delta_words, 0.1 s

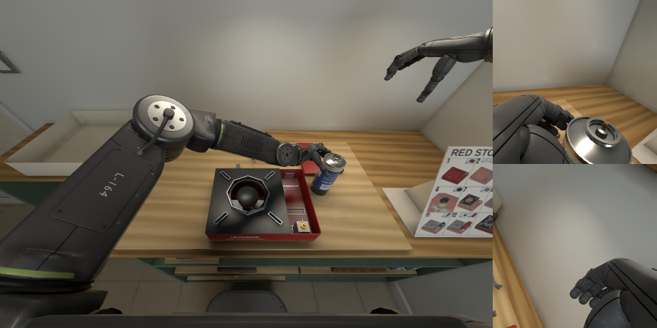R 357 159 390, -16 95 26, -50 -31 81, 71, tips 6 -12 102, 17 71 105, 3 73 105, -11 77 102, -23 76 91. L 269 404 365, 80 53 -29, -36 2 -93, 81, tips 13 11 103, 17 -89 104, 3 -90 105, -11 -90 102, -23 -86 87. Base. Head 0 48. Camera 566, 0 74 67, 100 0 0

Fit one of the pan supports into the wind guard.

R left 1 tipaway 0 close 1t500500500i500500500m500500500r500500500l500500500 L left 24 up 16 away 9 tipaway 0t500500501i500501500m500500500r500500501l500499499 B500500500
